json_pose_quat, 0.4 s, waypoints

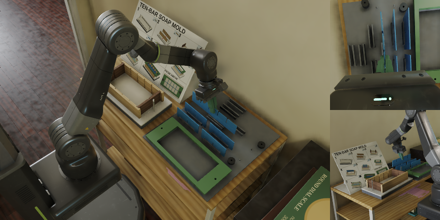R 577 -221 815, 1 -34 -94, -100 0 0, 2. Base. Camera -101 -710 1824, 41 47 -78, 75 -66 0
{"arm": {"position": [0.577, -0.221, 0.815], "rotation": [0.121, 0.697, -0.695, 0.125], "gripper": 0.002}, "base": [0.000, 0.000, 0.000]}

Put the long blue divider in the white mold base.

{"arm": {"position": [0.512, -0.083, 0.869], "rotation": [0.117, 0.704, -0.689, 0.124], "gripper": 0.000}}
